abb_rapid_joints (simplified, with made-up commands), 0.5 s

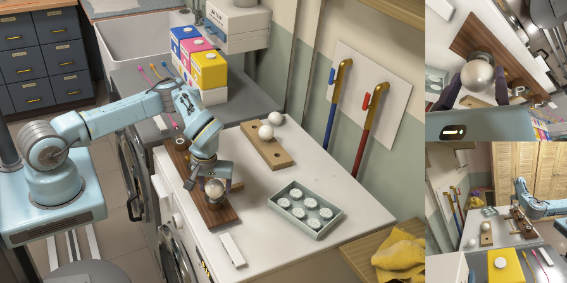R joints -13 87 -106 112 33 130 155, 439 -260 105, -1 0 -100, -84 55 1, 61. Torso joints 522. Base. Camera 134 -1005 883, 32 72 -61, 91 -41 0
MoveAbsJ [-13.0,86.8,-105.9,112.3,33.5,129.6,155.4], v10, fine, tool0;
g_MoveTo 60.8;
Set_torso [521.6];
Set_base [0.0,0.0,0.0];

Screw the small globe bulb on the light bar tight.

MoveAbsJ [-10.7,75.1,-94.6,108.9,39.3,108.3,107.3], v100, fine, tool0;
Set_base [0.0,0.3,0.0];
